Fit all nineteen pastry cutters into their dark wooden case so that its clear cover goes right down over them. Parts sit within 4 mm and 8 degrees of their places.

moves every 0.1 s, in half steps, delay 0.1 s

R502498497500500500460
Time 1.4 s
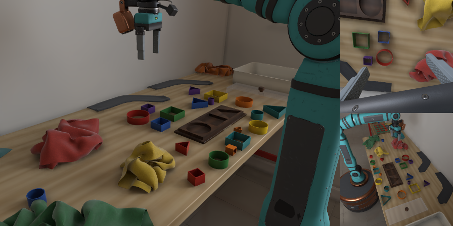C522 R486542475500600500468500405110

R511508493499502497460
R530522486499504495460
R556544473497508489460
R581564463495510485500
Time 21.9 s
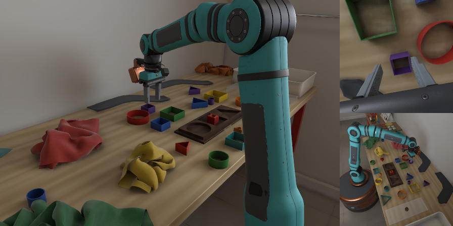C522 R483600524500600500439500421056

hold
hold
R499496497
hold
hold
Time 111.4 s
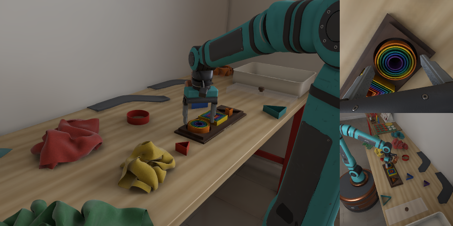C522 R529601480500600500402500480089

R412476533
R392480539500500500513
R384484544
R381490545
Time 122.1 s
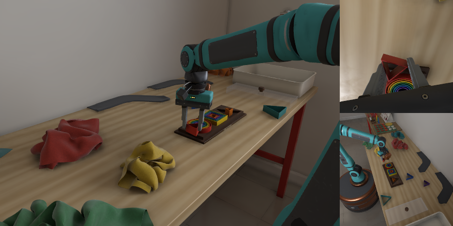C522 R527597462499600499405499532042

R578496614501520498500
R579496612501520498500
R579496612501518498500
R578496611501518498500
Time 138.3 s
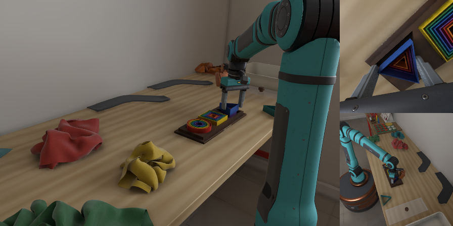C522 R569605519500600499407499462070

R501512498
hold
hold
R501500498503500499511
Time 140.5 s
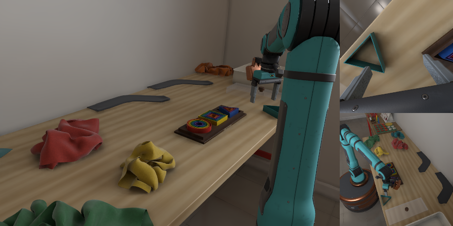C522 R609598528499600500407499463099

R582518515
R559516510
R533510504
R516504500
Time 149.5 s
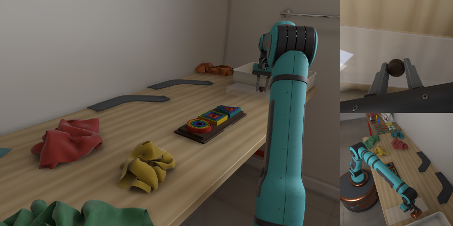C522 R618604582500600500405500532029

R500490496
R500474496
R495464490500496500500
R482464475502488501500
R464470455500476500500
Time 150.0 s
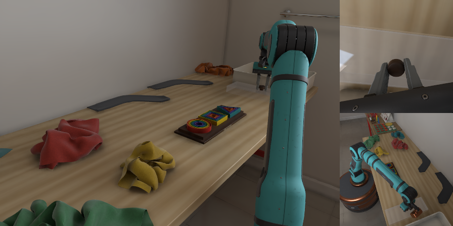C522 R618600582500600500405500531029

R446472434500466500500
R434472420500458500500
R430476415500454500500
R428478414500454500500
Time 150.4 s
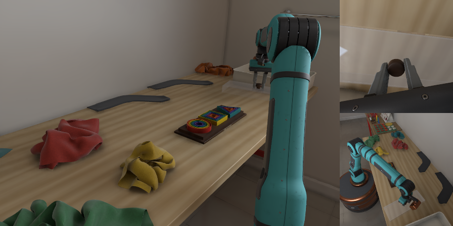C522 R608596570500600500400500509029

R428480414500454500500
R428478414499454502500
R429478412499454502500
R428482414499454502500
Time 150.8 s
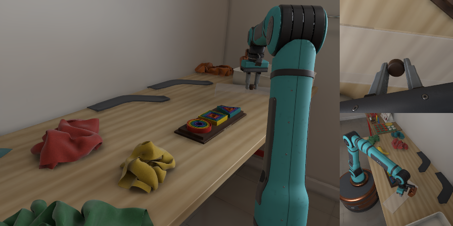C522 R595593555501600500402501480029

R428486414499454502500
R428490414499454502500
R429492412500454500500
R429492412500454500500
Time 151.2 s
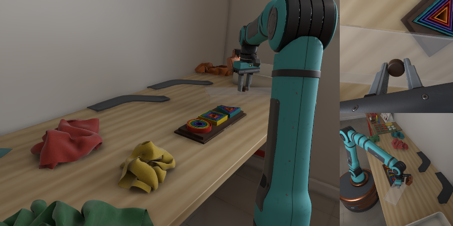C522 R582592540500600500412500453029

R428492414500454500500
R428492414499454502500
R428494414499454502500
R428496414499454502500
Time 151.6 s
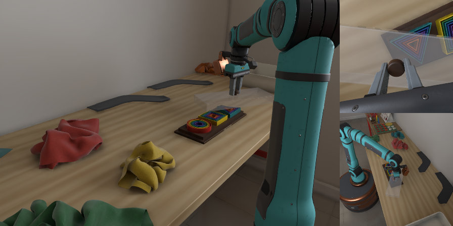C522 R569591525501600500429500429029

R428498414499454502500
R432498419499456502500
R438498425499460502500
R448498435501466503500
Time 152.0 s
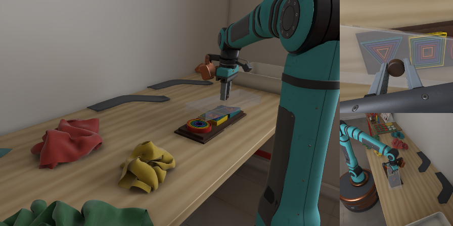C522 R556591511500600500452500412029

R458500446500472500500
R470500461500480500500
R479502473500486500500
R488504485
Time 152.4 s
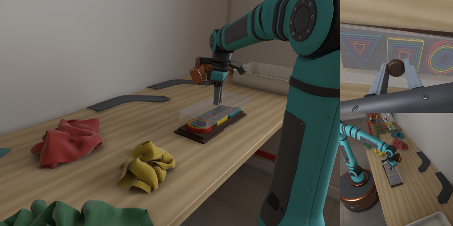C522 R549592502501600500468500405029

hold
hold
hold
R499508497500502500500
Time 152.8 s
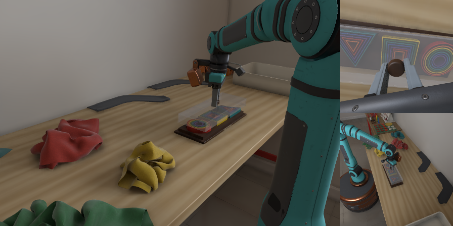C522 R548593501500600500469500405029

R498520496500504500500
R499528497
R499526497
R502524497
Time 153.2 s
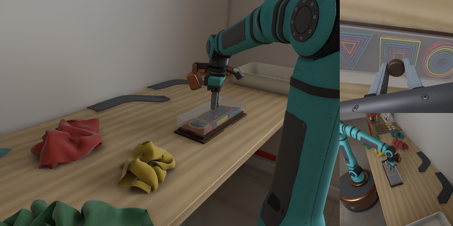C522 R547597501500600500468500405029

R502522497
R501518498
R501514498
hold
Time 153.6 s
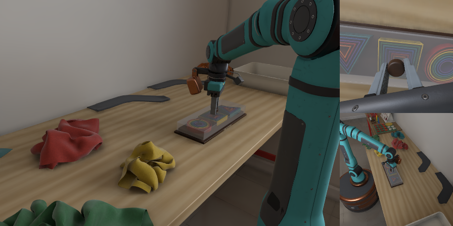C522 R547602500500600500468500405029

hold
hold
R501500498500500500521
hold
hold
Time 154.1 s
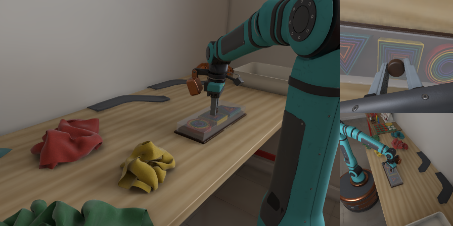C522 R547602501500600500468500405050

hold
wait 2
R502482497
R502460497
R502440489
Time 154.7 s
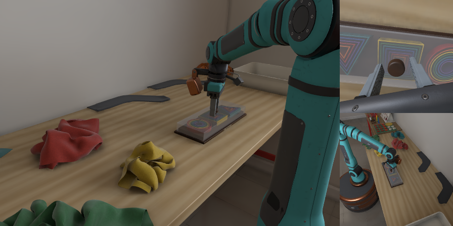C522 R548600500500600500468500405050

R505434477
R507428458
R511418436
R515410422
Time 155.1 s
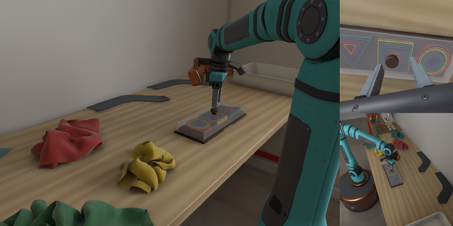C522 R548587494500600500468500405050

R516410416
R515424422
R511444436
R507466458
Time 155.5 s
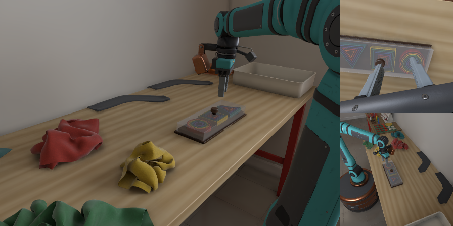C522 R551574481500600500468500405050

R505484477
hold
hold
hold
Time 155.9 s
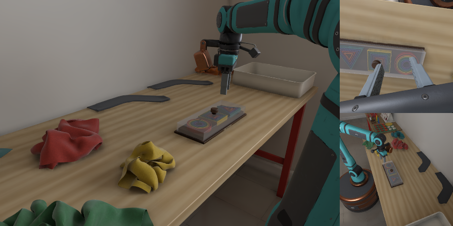C522 R551572478500600500468500405050

hold
hold
hold
hold
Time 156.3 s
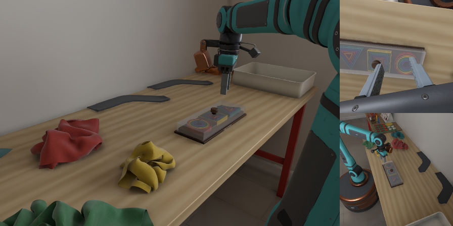C522 R551572478500600500468500405050

hold
hold
hold
hold
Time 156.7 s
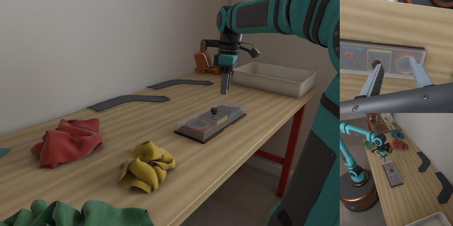C522 R551572478500600500468500405050

done
